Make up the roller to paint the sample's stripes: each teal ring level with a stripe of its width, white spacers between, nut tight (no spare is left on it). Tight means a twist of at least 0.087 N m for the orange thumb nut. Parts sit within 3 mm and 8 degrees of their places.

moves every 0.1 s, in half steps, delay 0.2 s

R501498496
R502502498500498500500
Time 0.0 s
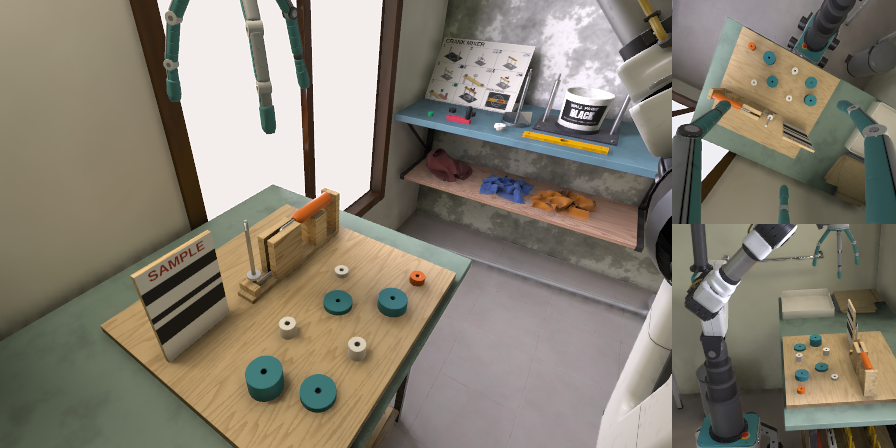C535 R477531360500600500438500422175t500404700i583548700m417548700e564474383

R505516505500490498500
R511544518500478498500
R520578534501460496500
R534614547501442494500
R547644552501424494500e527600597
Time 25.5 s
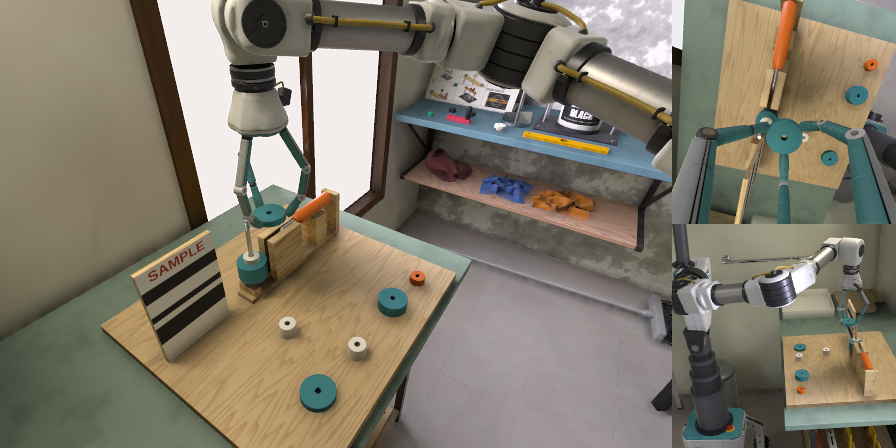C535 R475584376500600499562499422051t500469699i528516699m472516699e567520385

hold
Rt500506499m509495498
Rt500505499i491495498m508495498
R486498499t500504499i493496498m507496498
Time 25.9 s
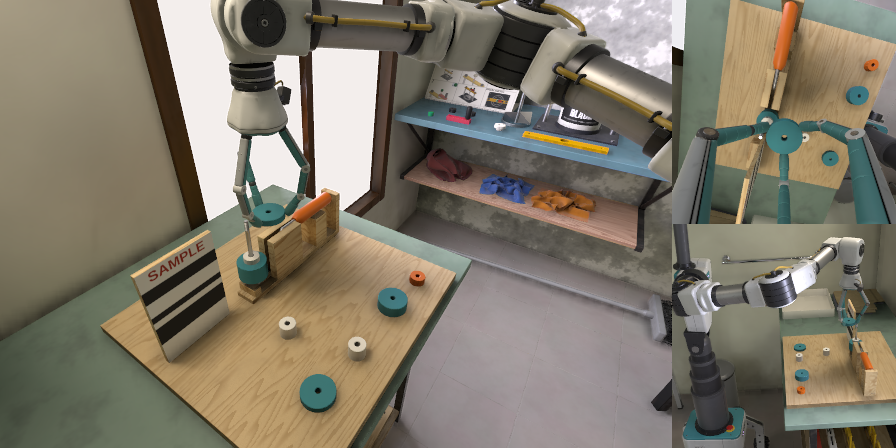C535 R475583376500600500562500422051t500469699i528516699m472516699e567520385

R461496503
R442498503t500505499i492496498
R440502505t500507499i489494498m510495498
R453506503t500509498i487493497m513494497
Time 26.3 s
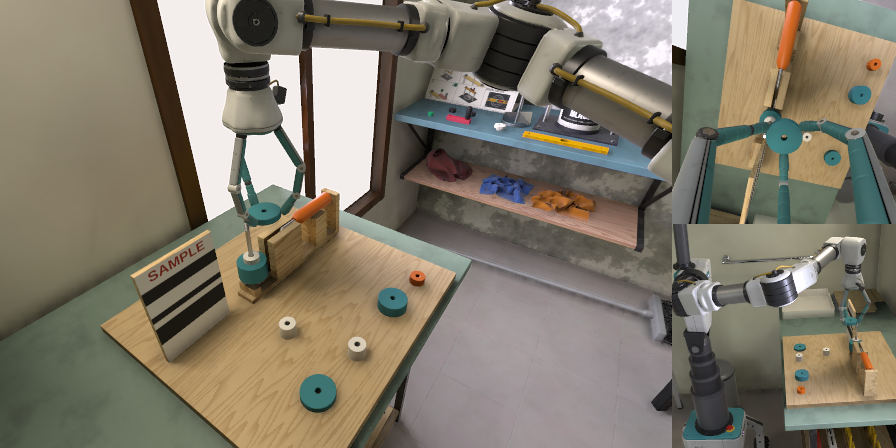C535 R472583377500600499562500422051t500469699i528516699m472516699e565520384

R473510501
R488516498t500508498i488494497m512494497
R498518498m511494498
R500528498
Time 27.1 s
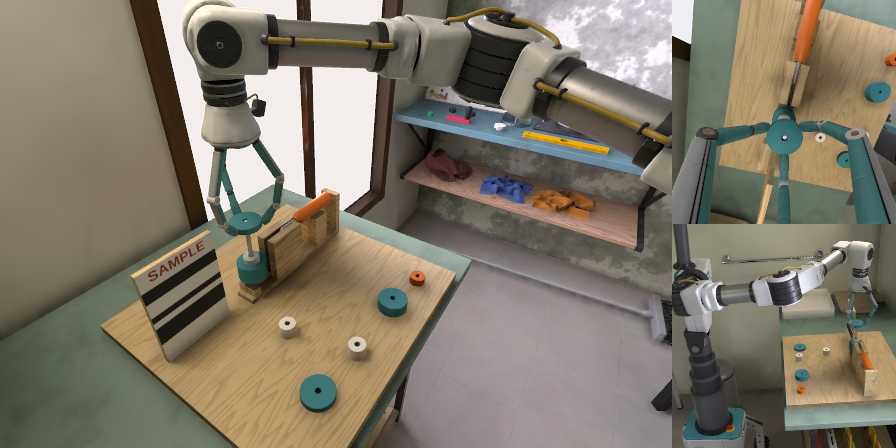C535 R465590378500600500562500422051t500470699i527516699m472517699e557524380

R503576496
R501550496
R501526496t500506499i489494498
hold
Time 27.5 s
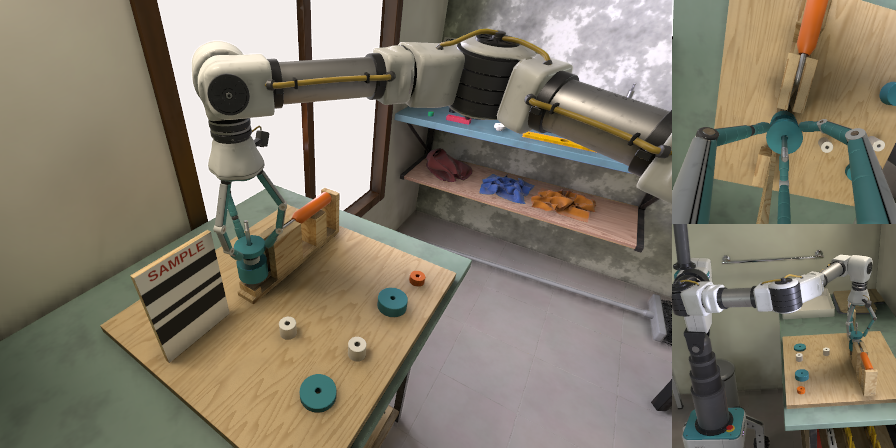C535 R465602378500600500562500422051t500470699i527516699m472517699e557530381

hold
Ri490494498
Rt500506499m510495498
Ri491495498
Rt500503499i495497499m505498499
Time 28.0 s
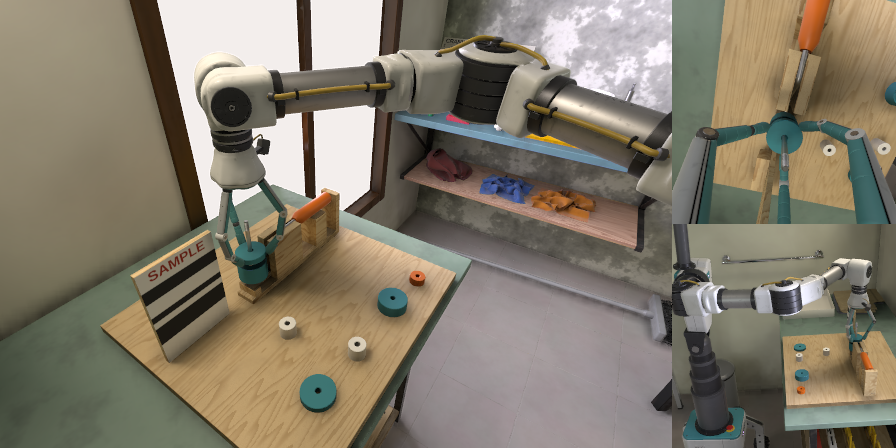C535 R465606378500600500562500422051t500469699i528516700m472516699e557532381

R501498496500496500500t500501500i499500500m500499500
R501498496500494500500t500499500i501501500m499500500
R501498496500492500500t500498500i501501500m499501500
R500490498500496500500t500498500i502501500m498501500
R500472498502502500500t500497500i502501500m498502500
R500442498502508500500t500495500i504502500m496502500
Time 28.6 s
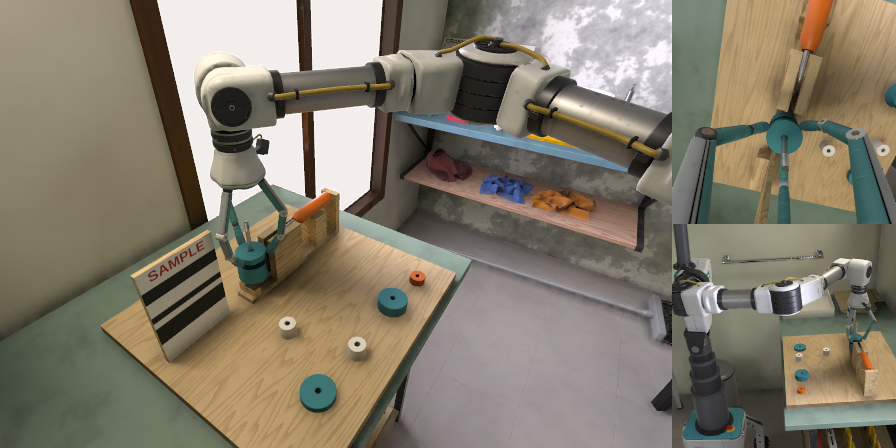C535 R465606378500600499564500423054t500468699i529517700m470517699e557532381

R501406496e494452489
R509384483500504500500m498501500e505444493
R526378460t500499501e514440499
R545408433e533452510
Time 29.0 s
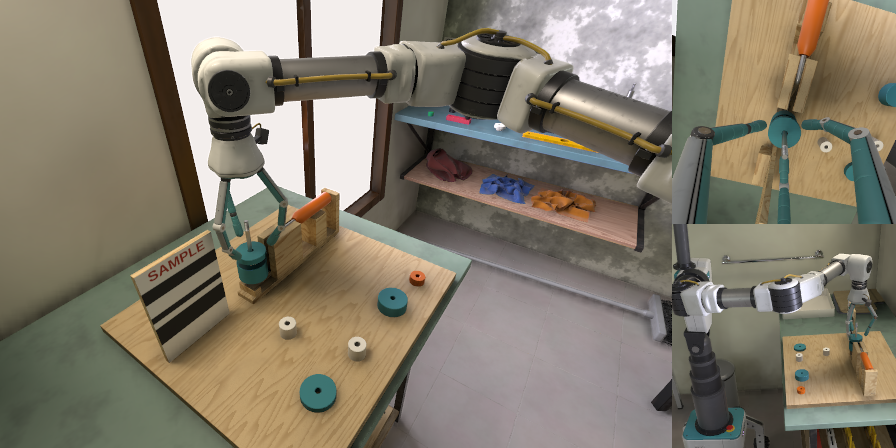C535 R465599378500600500562500422063t500463699i533519700m467519699e557529381

R564452410t500499500e545470521
R572504399e548496527
R569554401e540520528
R558592417e528542526
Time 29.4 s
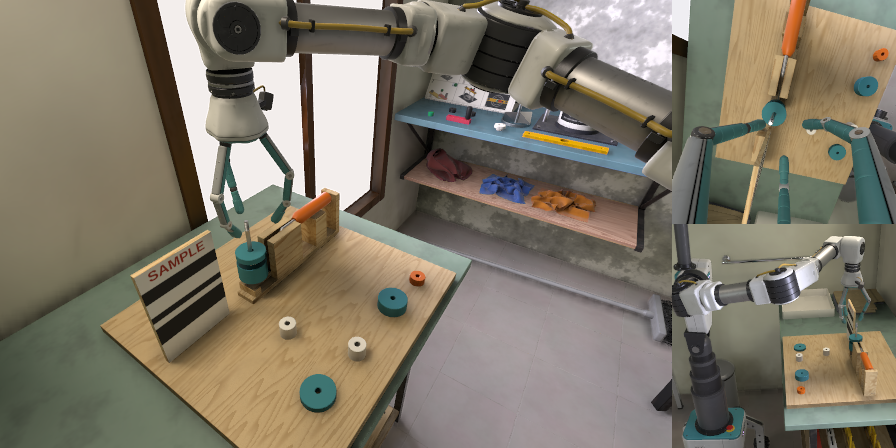C535 R469584372499600500562500422064t500462700i533519700m466519699e562520382

R543618435e520554522
R531630453e507562516
R520636469e506568513
R512624480e500564508
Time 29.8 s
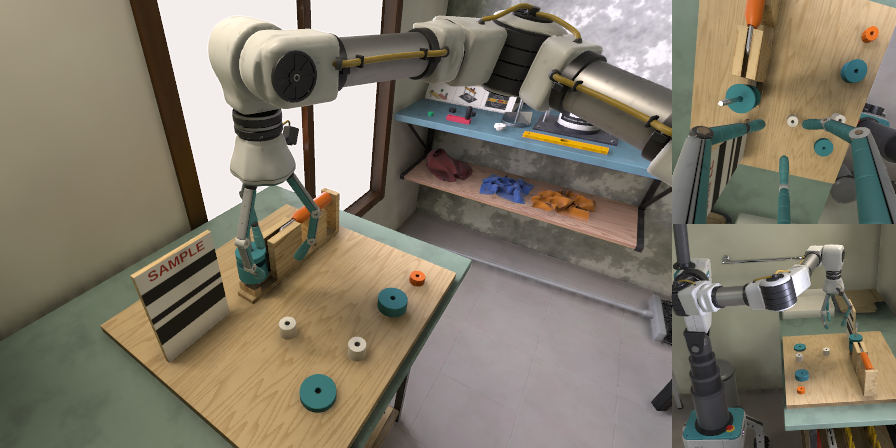C535 R479592358499600501562501422065t500461699i533519700m466519699e567524386

R506600489
R503566493
hold
R503514496
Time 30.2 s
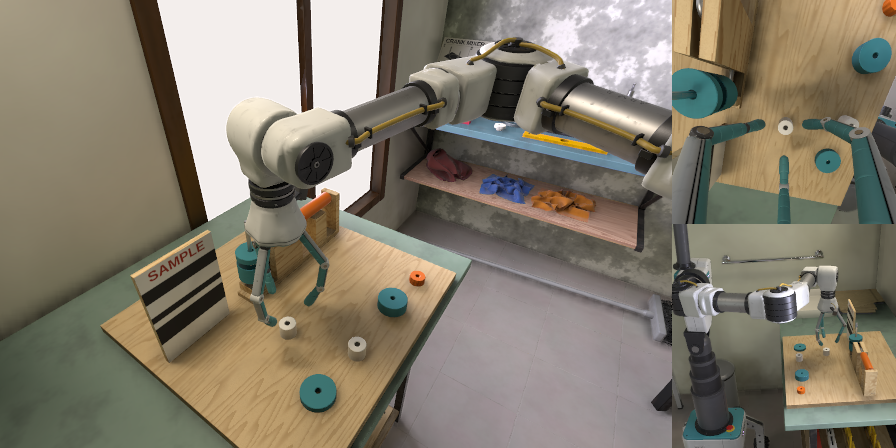C535 R482615353500600500562500421065t500461699i533519700m466519699e567534387

hold
hold
hold
R498522498t500502500i497498500m502499500
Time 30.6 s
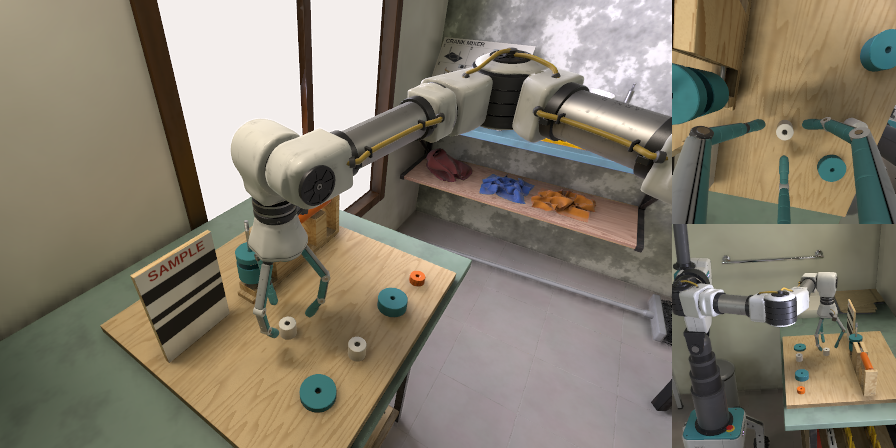C535 R483620352500600500562500422065t500461699i533519700m466519699e567536388

R498542498t500508500i493496500m507496500
R498546498t500512500i489494500m510494500
R498534498t500512500i489494500m510494500
Rt500512500i490494500m510494500
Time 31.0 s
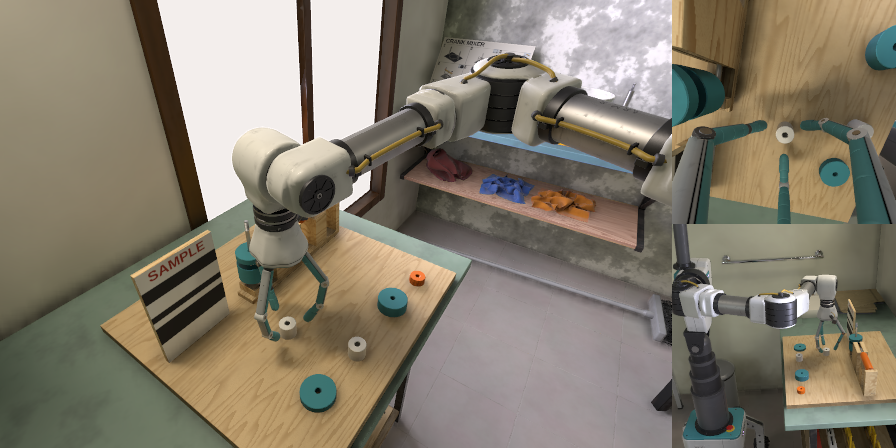C535 R482624352500600500562500422054t500466699i529517700m471517699e567538388

R500506498t500502500i497498499m503498500
Rt500506498i491495497m508495498
Rt500503500i498499500m503498500
Rt500502500i498498500m503499500
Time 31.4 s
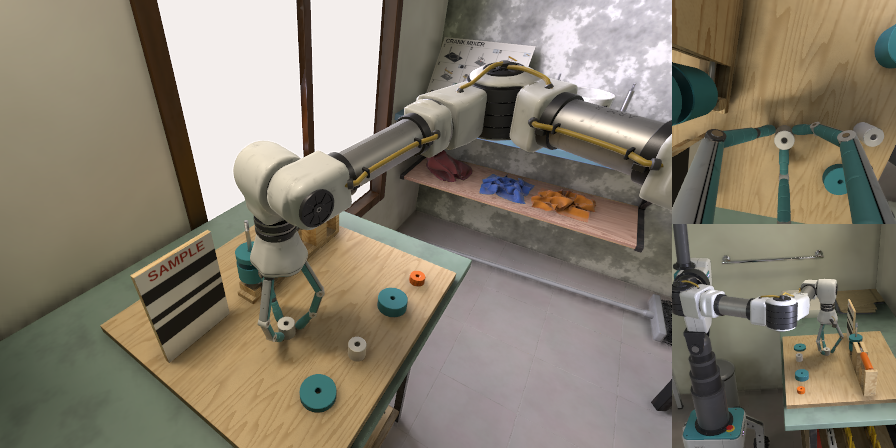C535 R482627352500600500562500422031t500477699i518511699m481511699e566540387

Rt500505499i493496498m507496498
R500496498t500509497i487492495m512493495
R500480498
R498458498i488494496
